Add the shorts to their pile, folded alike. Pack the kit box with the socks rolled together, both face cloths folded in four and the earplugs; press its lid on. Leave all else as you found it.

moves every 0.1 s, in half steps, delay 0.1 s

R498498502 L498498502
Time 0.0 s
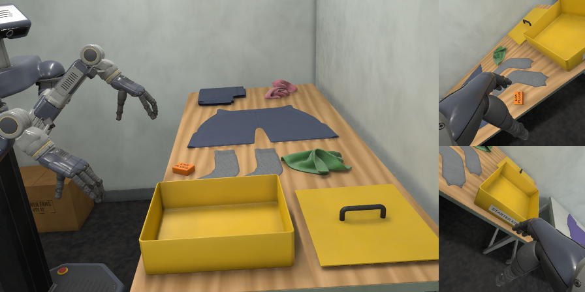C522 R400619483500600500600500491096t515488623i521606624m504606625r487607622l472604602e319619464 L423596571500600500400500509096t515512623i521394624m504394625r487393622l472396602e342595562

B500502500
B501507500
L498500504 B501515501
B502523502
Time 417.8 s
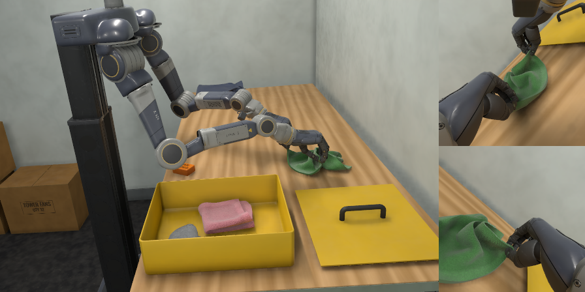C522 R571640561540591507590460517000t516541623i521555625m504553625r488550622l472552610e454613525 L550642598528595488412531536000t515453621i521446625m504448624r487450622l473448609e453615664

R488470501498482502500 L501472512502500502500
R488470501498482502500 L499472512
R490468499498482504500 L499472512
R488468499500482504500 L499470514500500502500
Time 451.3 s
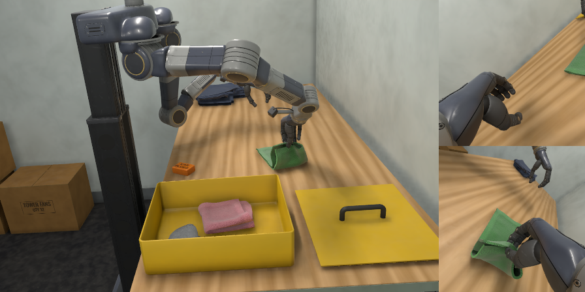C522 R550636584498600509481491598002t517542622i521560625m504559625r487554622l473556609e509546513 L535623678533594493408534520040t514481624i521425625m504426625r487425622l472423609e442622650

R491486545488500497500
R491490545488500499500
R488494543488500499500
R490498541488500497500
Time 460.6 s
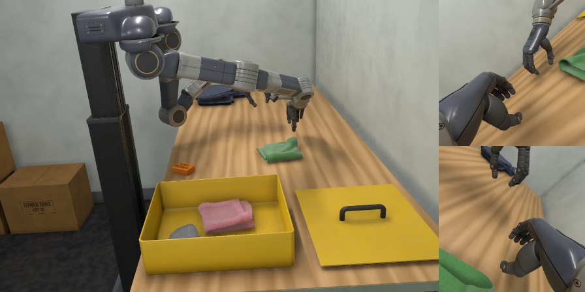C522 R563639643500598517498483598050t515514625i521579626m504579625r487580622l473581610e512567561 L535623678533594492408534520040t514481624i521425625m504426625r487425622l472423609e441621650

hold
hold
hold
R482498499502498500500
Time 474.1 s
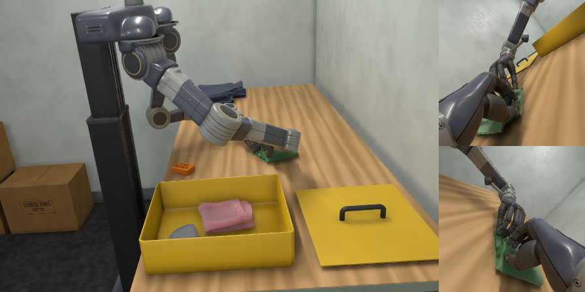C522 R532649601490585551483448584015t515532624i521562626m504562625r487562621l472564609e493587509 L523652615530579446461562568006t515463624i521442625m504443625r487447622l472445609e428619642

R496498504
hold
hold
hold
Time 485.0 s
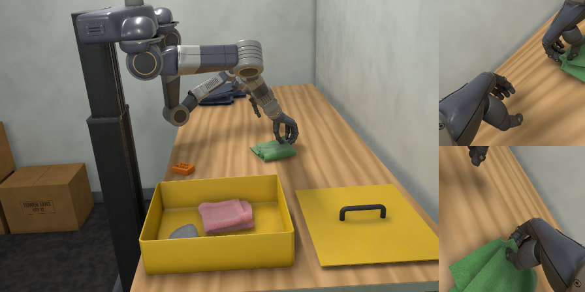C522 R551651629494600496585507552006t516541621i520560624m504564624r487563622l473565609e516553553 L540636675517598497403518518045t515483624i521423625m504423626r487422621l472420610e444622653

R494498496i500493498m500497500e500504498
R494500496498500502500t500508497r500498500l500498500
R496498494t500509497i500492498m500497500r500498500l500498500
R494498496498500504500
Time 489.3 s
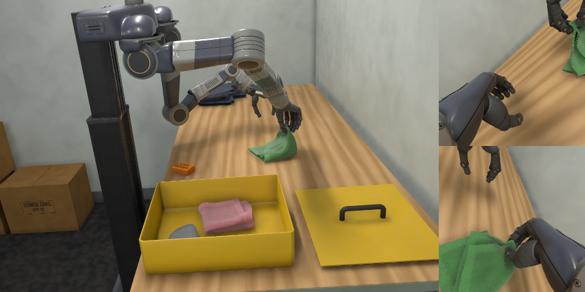C522 R553634616502600503558496581002t517541622i521559625m504558625r487554622l472556609e515543531 L540636675517598497403518518045t515483624i521423625m504423626r487422621l472420610e444621652

R503484476504484498500 L503502476500492504500
R501488476506482498500m500496498l500499500 L502504470502490504500
R501488476506482498500e483540453 L502504470502488504500
R501488476506484498500t500514494 L504504468500488504500
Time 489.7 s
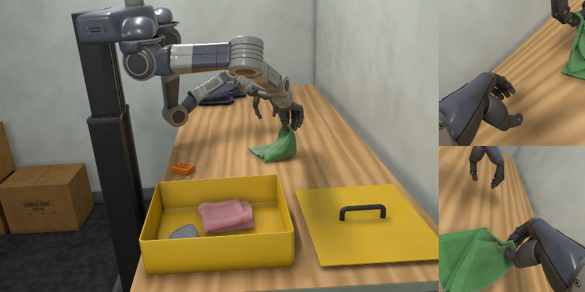C522 R554632612503600507548492588002t517541623i522558625m504558625r487553622l472556609e513547521 L541637671515599498402515513045t515483624i521423625m504423626r487422621l472420610e443622652

R501488476506484496500 L506504468500486506500
R500490474506482496500 L506506466500486506500
R500490474506482498500 L506506466500488504500
R501492476506484498500 L506508464500490504500
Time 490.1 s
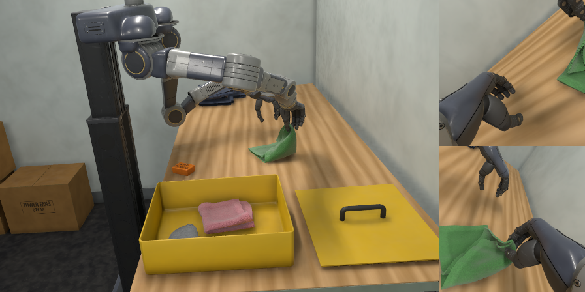C522 R554629607504599512536487592002t517541622i522558625m504558625r487553622l472555609e508556512 L542638664511599500401511503045t515483624i521423625m504423626r487422621l472420610e442621651

R499494476506484498500 L506508464500490506500
R499498476506484498500 L506506464500490504500
R499500476506484498500 L508506463500490504500
R499500476506484498500 L508508463498490504500
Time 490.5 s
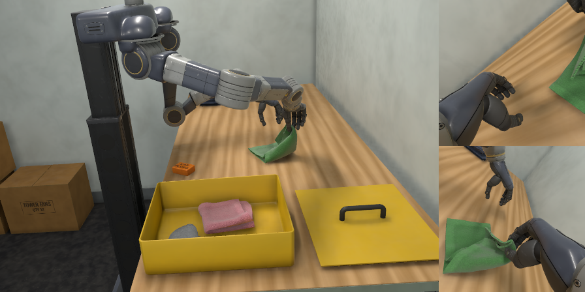C522 R555628602504598517524482595002t518541622i522558625m504558625r487553622l472555609e504564507 L544640656508600500400508495045t515483624i521423625m504423626r487422621l472420610e443621652

R499500476506486500500e490520493 L508508463498490504500
R499500476506486500500 L508508463500492506500
R499498478506486498500 L508508463500492506500
R499500478504486500500 L508508463498490504500
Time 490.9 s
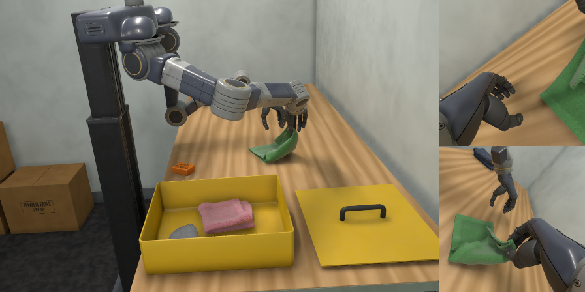C522 R555628597502597522513478597002t518541622i522558625m504558624r487553622l472555609e501570505 L546642648504600500401504488045t515483624i521423625m504423626r487422621l472420610e446621654

R499500478504488500500 L508508465498490504500
R495500480506488500500 L508506467500492504500
R497500482506490498500 L508506467500492504500
R497500490502494500500 L508508467498492504500
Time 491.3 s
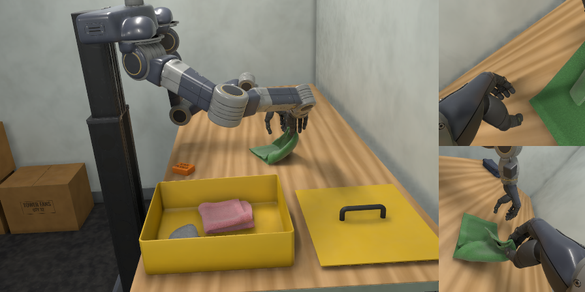C522 R555628592501596527504473596002t518541622i522558625m504558624r487553622l472555609e499573504 L548644640500600500402500481045t515483624i521423625m504423626r487422621l472420610e451621654

R498500498500498500500 L508508471498492502500
L506506474500494502500
L507504476500494504500
R496498500 L503504486
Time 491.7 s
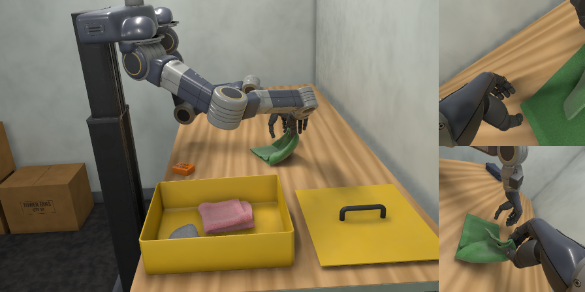C522 R555629591500596528501472596002t518541622i522558625m504558624r487553622l472555609e498574504 L550645634498600499403498475045t515483624i521423625m504423626r487422621l472420610e457620655

L500500496
R498498500
hold
hold
hold
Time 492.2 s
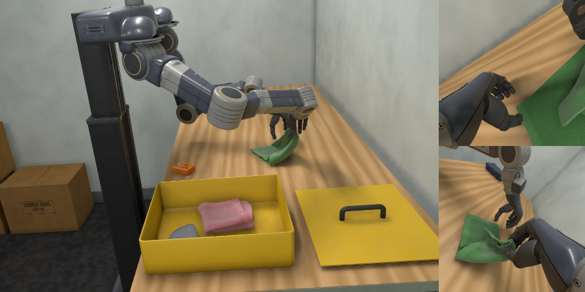C522 R555628591500596528501472596002t518541622i522558625m504558624r487553622l472555609e498574504 L551646632496600499404496473045t515483624i521423625m504423626r487422621l472420610e459620654

hold
R498500502
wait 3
L500506500500498500500
L502514498498498502500
L502516498498498504500
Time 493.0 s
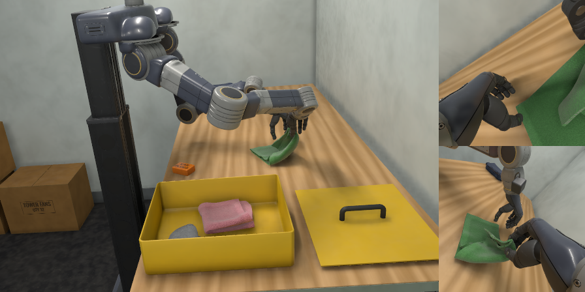C522 R555629591500596528501472596002t518541622i522558625m504558624r487553622l472555609e498574504 L551646632496600499404496473045t515483624i521423625m504423626r487422621l472420610e459620654

L502516498500496504500
L502516498500496502500
L502516500498498502500
L502516500
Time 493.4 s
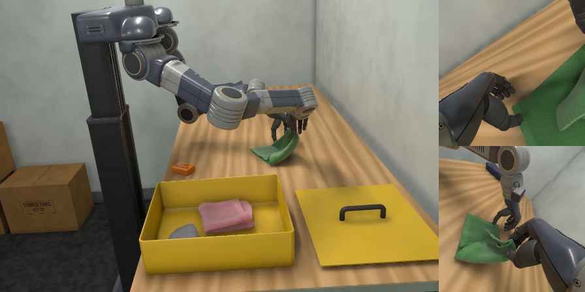C522 R555629591500596528501472596002t518541622i522558625m504558624r487553622l472555609e498574504 L552650631494600498405493471045t515483624i521423625m504423626r487422621l472420610e460619654

L500516500
L498514500
L498508500t500499500m500501500r500503500l500503500
L496506500t501494500i500503500m500502500r500506500l500506500
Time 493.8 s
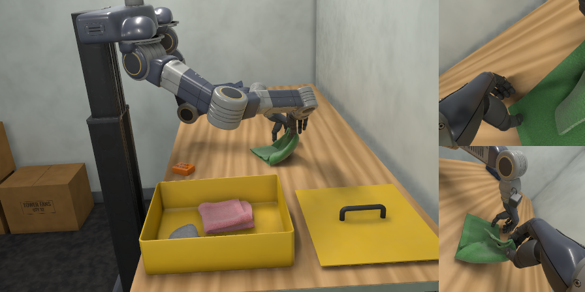C522 R555629591500596528501472596002t518541622i522558625m504558624r487553622l472555609e498574504 L552654631493600498405493471046t515484624i521423625m504423625r487422621l472420610e460619654

L494506500500498502500t501488498i500505499m500503499
L492504500t501482497i499509499m500505499
L492504500500500502500t501485497r500503500l500503500
L494504500t501487497i500507499m500505499r500504500l500503500
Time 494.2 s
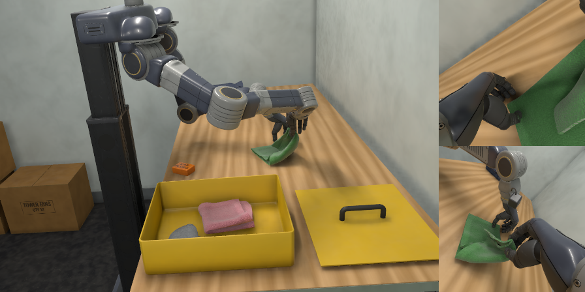C522 R555629591500596528501472596002t518541622i522558625m504558624r487553622l472555609e498574504 L552654631492600497405492470032t515475623i521428625m504427625r487428621l472426610e460619654

L494504500500500502500t501493499i500505500m500505500r500505500l500505500
L494502498t501491498i500507499m500505499
L494502498498500502500t501492498i500506499m500505499r500504500l501504500
L494502500498500502500i500505499m500504500r500504500l501504500
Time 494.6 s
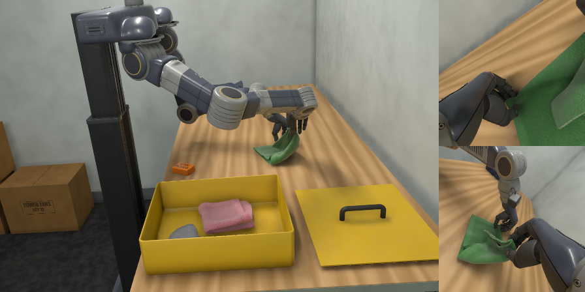C522 R555629591500596528501472596002t518541622i522558625m504558624r487553622l472555609e498574504 L551654630491600497405491470014t516463621i521436624m504433624r487433621l472431610e459619654

L494502500t501495499i500504499m500504500r500504500l500504500
L492502500500500504500t501494499i500505499
L492502500t501494499i500505499m500503500r500502500l500502500
L492502500498500504500t501493498i500507499m500503500r500502500l500502500
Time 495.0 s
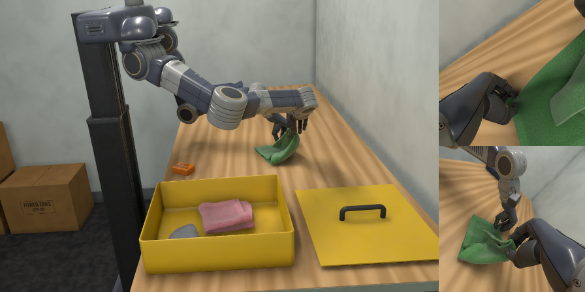C522 R555629591500596528501472596002t518541622i522558625m504558624r487553622l472555609e498574504 L550654630490599497405489470007t516459620i521438624m504437624r487438621l472435610e460619654

L492502498498500504500r500503500l500503500
L492502498498500504500t501492497i499507498m500503499
L492504500498500506500i499507498m500503499r500503500l500502500
L492504500498500506500t501491497l500502500
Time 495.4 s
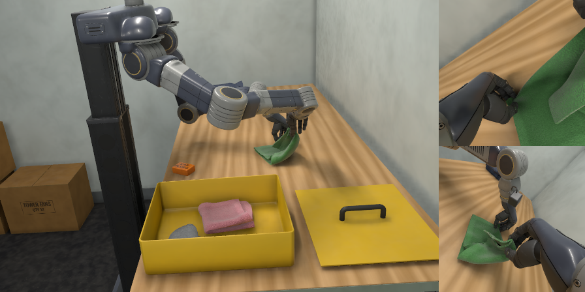C522 R555629591500596528501472596002t518541622i522558625m504558624r487553622l472555609e498574504 L549654630487599496405487470004t516459621i521439624m504440624r487440621l472438610e460619654

L494504500498500506500i500507498
L492504500m501502500
L492504500500500504500t501491497i500508498r500501500l500501500
L492504500500500506500
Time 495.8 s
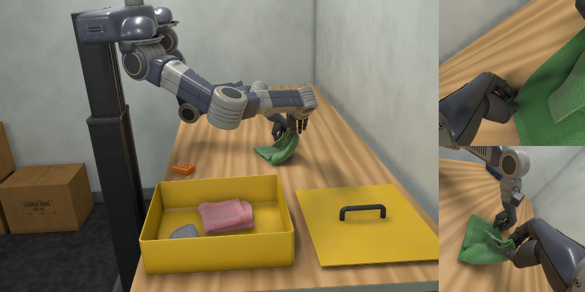C522 R555629591500596528501472596002t518541622i522558625m504558624r487553622l472555609e498574504 L549654629484599494406483470002t516458621i521440624m504441624r487442621l472440610e461619654

L494504498498500506500t501490497m500503500l500501500
L494504500m500503499r500501500
L494504500i499509498l500501500
Lt501489496m500504499r500502500l501502500
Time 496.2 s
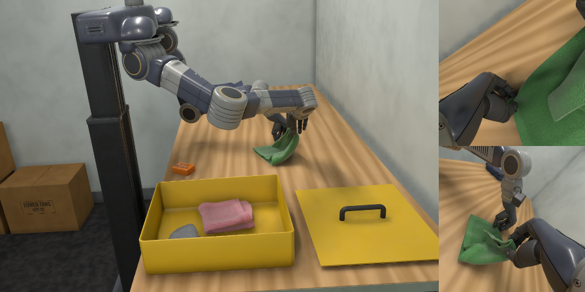C522 R555629591500596528501472596002t518541622i522558625m504558624r487553622l472555609e498574504 L548654629481598494407480470002t516458622i521440624m504442624r487443621l472441610e462619654

Li500510497
Li500510497
Lt502488495m500504498r500501500l500501500
Li499510497
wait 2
Lt502487495
hold
Lm500504499
Lr500501500l500501500
Li499511497
L494504500
R498496498500498500500 L494496502500502500500m500505498
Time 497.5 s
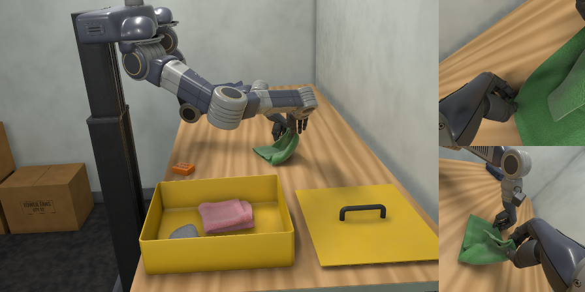C522 R555629591500596528501472596002t518541622i522558625m504558624r487553622l472555609e498574504 L548654629482598494406481470001t515459622i521441625m504443625r487447621l473445610e462619654

R496492494502498500500 L494488504502504498500t502486494i500511496r500501500
R496488492502498500500 L496480506502504496500l500501500
R494490492502498500500 L498476506502504496500t502485494
R493490490502498500500 L498474506502504496500
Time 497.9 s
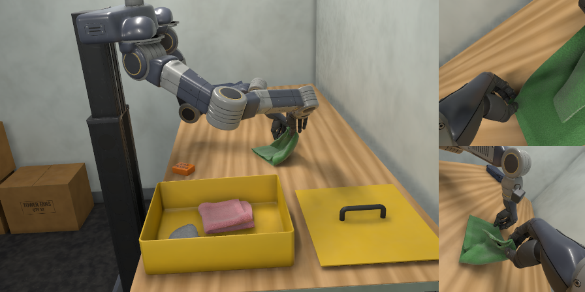C522 R554627590500596529500471596002t518541622i522558625m504558624r487553622l472555609e498574504 L548651630483598495405483473001t516459622i521442625m504444625r487448621l472445610e461619654

R493490490504498500500 L498472506500504496500
R494488492504498500500 L496472506500506496500
R494488492502498500500 L496472506502506496500
R493488490502498500500 L496472504502506496500
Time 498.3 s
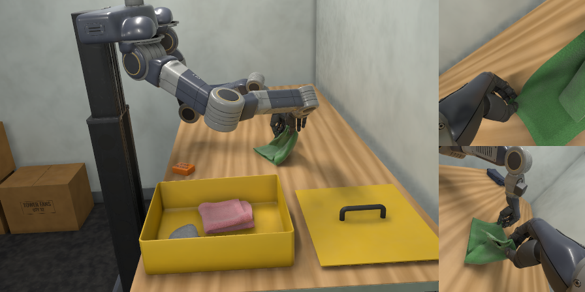C522 R553625588499595531498469595002t518541622i522558625m504558624r487553622l472555609e496575502 L548645631486599496404486476001t516459622i521442625m504444625r487448621l472446610e461619655

R491488490504496500500e498496494 L496470504502506496500
R492488492504496500500e500494494 L496470504502504496500
R492488492504498500500 L498470504500504494500
R492488492504498502500 L498468506500506494500
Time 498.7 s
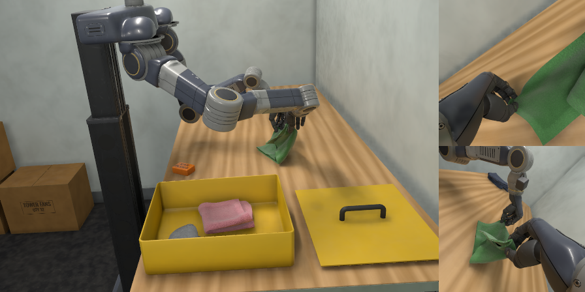C522 R552623586499594534496466594002t518541622i522558625m504558624r487553622l472555609e495574500 L547639632489599498403489480001t516458622i521442625m504444625r487448621l472446610e461619655

R492488492 L496468506502506494500
R492488492502498500500 L494468504502506492500
R492486492504498500500 L494468504500506492500
R489488491504498500500 L494470504500506492500
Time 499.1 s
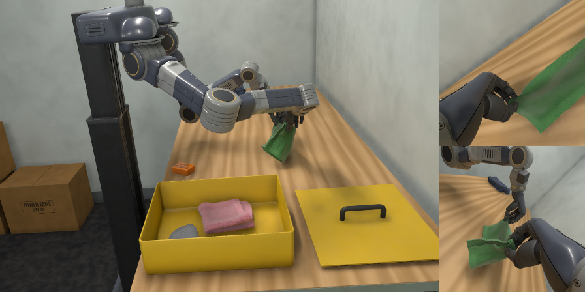C522 R551620584498593536495464593002t518541622i522559625m504558624r487553622l472555609e494574498 L547632633495600499401495484001t516458622i521441625m504444625r487448621l472446610e461619655

R490488493504498500500 L494470504502506492500
R490488495504498500500 L494470504502506494500
R490488495504498500500 L494470504502506494500e505496510
R490488493504498500500 L494472504500506494500
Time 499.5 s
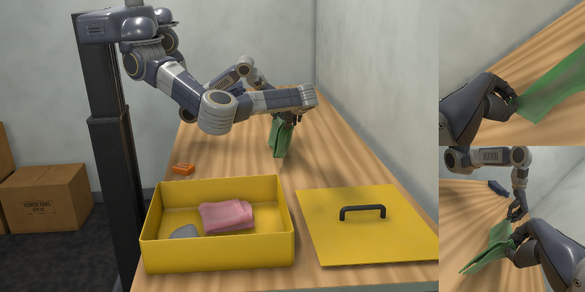C522 R549618582497592539494461592002t518542622i522559625m504558624r487553622l472555609e492575497 L546625634500600500401500489001t516458622i521441625m504444625r487448621l472446610e461619655

R488488495504498500500 L494472502500506494500
R488490495504498502500 L494472502502506492500
R490490495 L494472502502506492500
R490490495502498500500 L494474502500504494500
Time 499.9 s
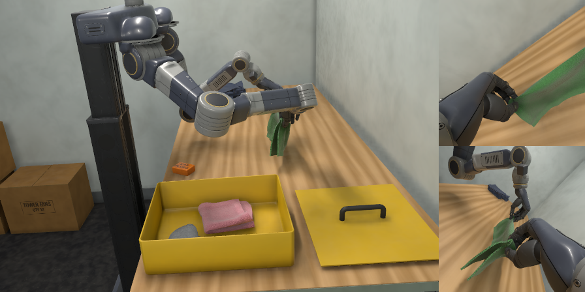C522 R547615581496591541493458591002t518542622i522559625m504558625r487553622l472555609e490575495 L546619635506600500400506493000t516458622i521441625m504444625r487448621l472446610e461619657

R490490495502498500500 L494476504500504496500
R490492497504498500500 L494478504500504496500
R492492496 L494478502500504494500
R494494498
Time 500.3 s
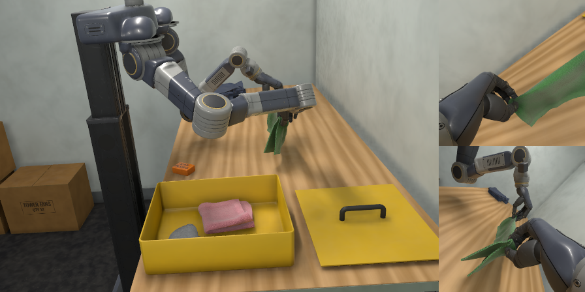C522 R545614580496590543492456590002t518542622i522559625m504558625r487553622l472555609e488576494 L545614635509600500400509496000t516458622i521441625m504444625r487448621l472446610e462619657

L496496502
hold
hold
hold
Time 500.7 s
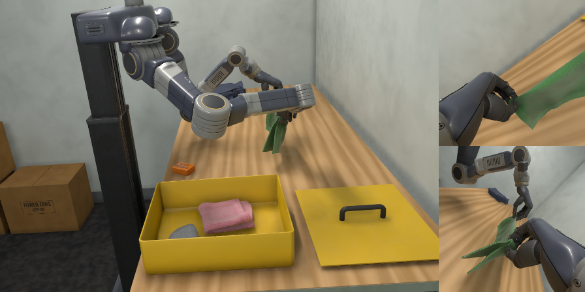C522 R545613580496590544492456590002t518542622i522559625m504559625r487553622l472555609e488576494 L545613635510599500401510497000t516458622i521441625m504444625r487448621l472446610e462619657

hold
hold
L498498502
hold
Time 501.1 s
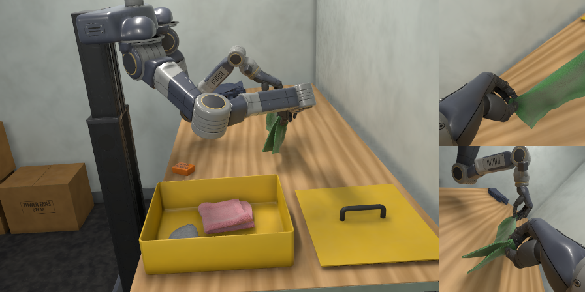C522 R545613580496590543492456590002t518542622i522559625m504559625r487553622l472555609e488576494 L545613635510599500401510497000t516458622i521441625m504444625r487448621l472446610e462619657

hold
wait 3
R486500501 L486502501502500498500
R474502500e489498489 L474504502502500496500
R470502500498498500500 L470506502500500494500
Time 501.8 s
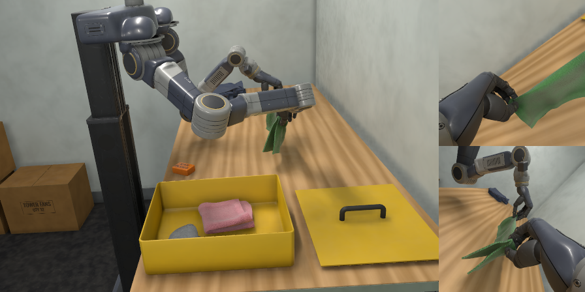C522 R544613580496590543492456590002t518542622i522559625m504559625r487553622l472555609e487576493 L544613635511599500401511497000t516458622i521441625m504444625r487448621l472446610e460619657

R472504500 L470508502500500494500
R474508500498498500500 L472510502500500494500
R476510499 L476512501500500494500
R480512501498500498500 L480514501500500494500
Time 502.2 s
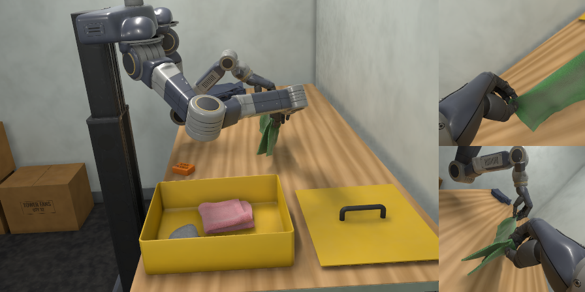C522 R538615579495590542491457590002t518542622i522559625m504559625r487553622l472555609e484576491 L538615635515599500401515497000t516458622i521441625m503444625r487448621l472446610e450621655

R484512501496500498500 L484516501500500494500
R488514501496498500500 L488516501
R494516500496498500500 L492518502500500498500
R498520500494498500500 L498524502500500502500
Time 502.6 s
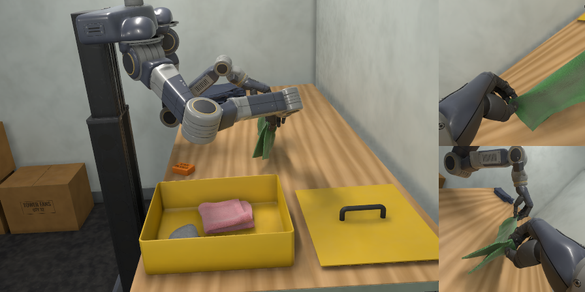C522 R535618579495591540490459591002t518542622i522559625m504559625r487553622l472555609e482577490 L535619635519598500402519497000t516458622i521441626m503444625r487448621l472446610e441622652

R498524500494498498500 L502528502500500504500
R498526500494498498500e508496504 L504526502500500506500
R498526500492498498500 L502526502500500508500
R502522500492500498500 L504524502500500506500
